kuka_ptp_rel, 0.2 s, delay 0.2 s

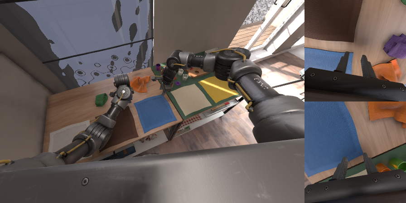R joints 79 17 -103 71 -61 -5 47, 605 -129 813, 11 15 -98, 98 12 13, 42. L joints 31 -2 -33 81 41 -108 94, 567 115 801, 9 0 -100, 97 21 9, 33. Torso joints 763. Base. Head -6 57. Camera 120 -7 1445, 54 -5 -84, -10 -99 0

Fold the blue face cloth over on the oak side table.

R: PTP_REL {A1 -1.20, A2 -4.99, A3 -3.29, A4 -9.72, A5 -0.68, A6 4.06, A7 -5.92}
R: GRIP(35.5)
L: PTP_REL {A1 0.30, A2 -2.58, A3 0.67, A4 -4.60, A5 0.22, A6 2.33, A7 1.01}
